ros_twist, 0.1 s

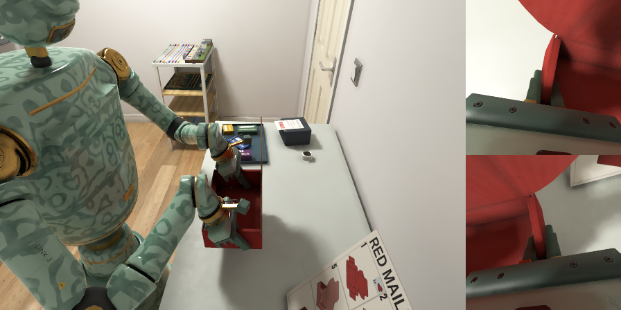R 496 -113 936, 53 1 -85, 4 -100 1, 10. L 486 117 935, 53 1 -85, 2 -100 0, 9. Base. Camera 529 -556 1552, -10 79 -60, 99 11 -3

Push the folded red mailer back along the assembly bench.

right_twist: {linear: {x: 0.000, y: 0.000, z: 0.000}, angular: {x: 0.00, y: 0.00, z: 0.00}}
right_gripper: {position: 0.009}
left_twist: {linear: {x: 0.000, y: 0.000, z: 0.000}, angular: {x: 0.00, y: 0.00, z: 0.00}}
left_gripper: {position: 0.007}
cmd_vel: {linear: {x: 0.000, y: 0.000}, angular: {z: 0.00}}
